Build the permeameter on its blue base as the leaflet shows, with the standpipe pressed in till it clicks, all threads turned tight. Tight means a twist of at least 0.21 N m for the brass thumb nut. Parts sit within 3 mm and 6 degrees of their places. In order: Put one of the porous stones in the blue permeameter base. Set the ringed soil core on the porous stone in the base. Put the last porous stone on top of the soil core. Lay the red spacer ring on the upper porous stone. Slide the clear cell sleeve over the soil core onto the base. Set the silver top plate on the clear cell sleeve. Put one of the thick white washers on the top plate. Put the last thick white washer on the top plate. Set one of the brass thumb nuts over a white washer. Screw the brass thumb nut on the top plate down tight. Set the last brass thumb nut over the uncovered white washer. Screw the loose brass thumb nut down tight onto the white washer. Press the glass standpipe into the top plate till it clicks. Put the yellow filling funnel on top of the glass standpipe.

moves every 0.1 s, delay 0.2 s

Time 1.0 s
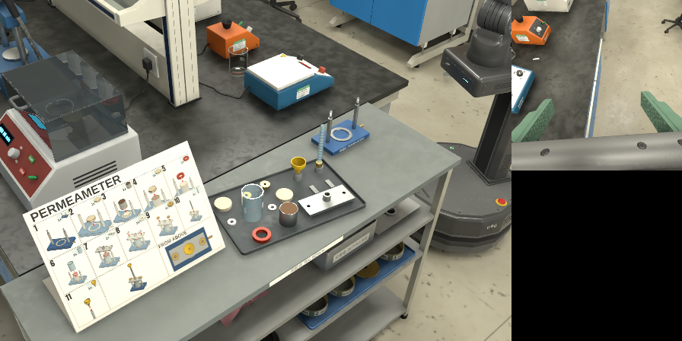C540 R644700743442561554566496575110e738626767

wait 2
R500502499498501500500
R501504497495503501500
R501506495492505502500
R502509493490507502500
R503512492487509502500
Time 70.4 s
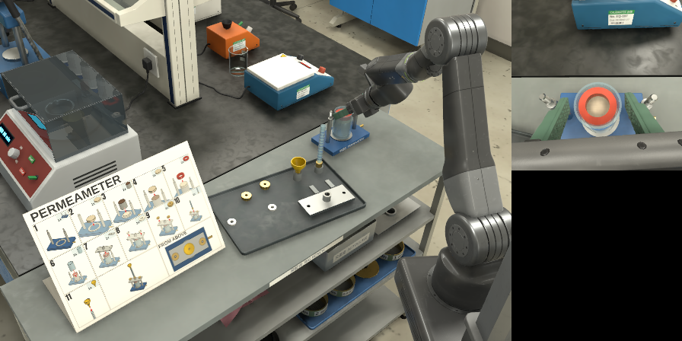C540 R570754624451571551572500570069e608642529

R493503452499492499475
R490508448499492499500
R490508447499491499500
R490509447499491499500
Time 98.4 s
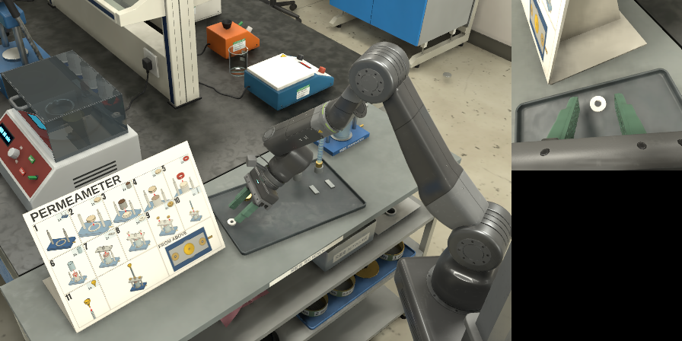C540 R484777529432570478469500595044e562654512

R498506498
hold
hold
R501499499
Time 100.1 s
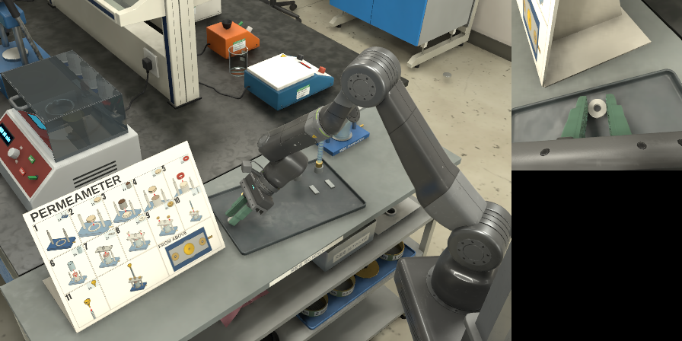C540 R483776529432570478470500595023e563653511

R533470534500511500500
R534471536500511500500
R535472536501512500500
R535472536501512500500
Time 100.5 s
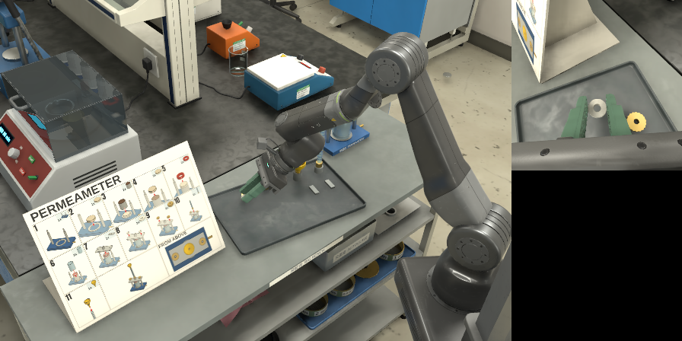C540 R495763542430570488484500599023e577643511

R536472535500512500500
R536472536500512500500
R536472536500512500500
R535472535500512500500
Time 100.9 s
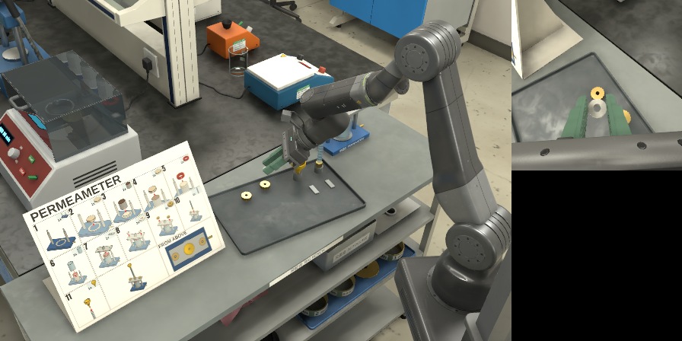C540 R510751558429570501502500600023e590636509

R535472535501512500500
R536473536501512500500
R537475537500512499500
R538479538500512499500
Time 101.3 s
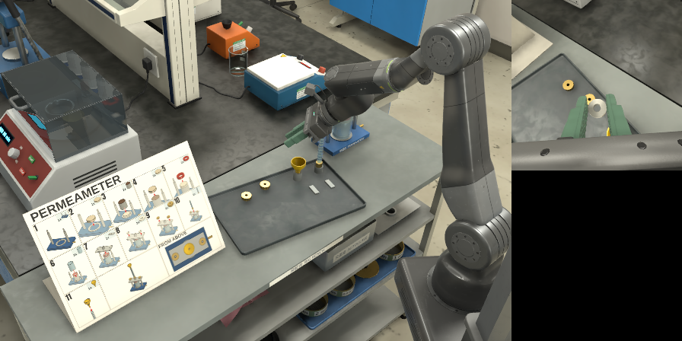C540 R525739574430570514519500598023e600632506

R539486539500513500500
R540495540501514500500
R541504540501514500500
R539513539500513500500
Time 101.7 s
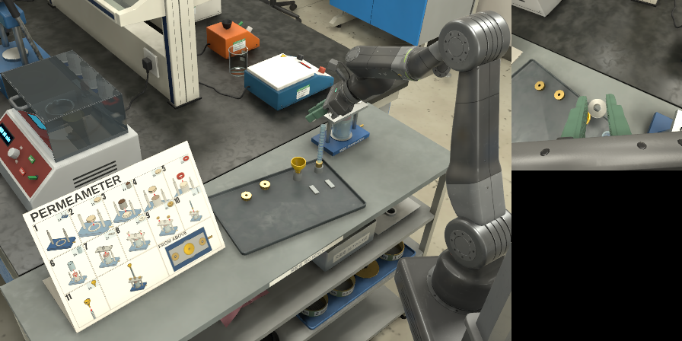C540 R542732590434570526537500593023e607631507

R538520537500512500500
R532521531500510500500
R524516522501508500500
R514510513501505500500
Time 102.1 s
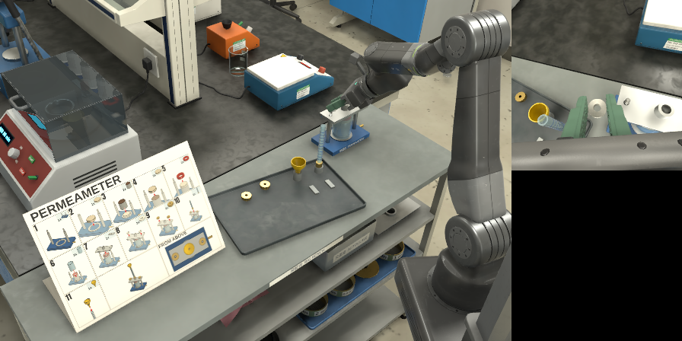C540 R558738607440570538554501584023e609635517

R506504504
hold
hold
R500499499
